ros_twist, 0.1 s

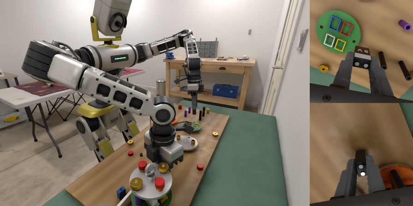R 516 -268 56, 0 0 -100, 96 -29 0, 16. L 453 148 114, 10 -3 -99, -22 97 -5, 25. Base. Camera 704 -578 424, -52 77 -36, 83 55 -2

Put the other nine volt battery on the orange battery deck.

right_twist: {linear: {x: 0.000, y: 0.000, z: 0.000}, angular: {x: 0.00, y: 0.00, z: 0.00}}
right_gripper: {position: 0.000}
left_twist: {linear: {x: -0.199, y: -0.114, z: -0.022}, angular: {x: -0.09, y: -0.22, z: -0.39}}
left_gripper: {position: 0.000}
cmd_vel: {linear: {x: 0.000, y: 0.000}, angular: {z: 0.00}}
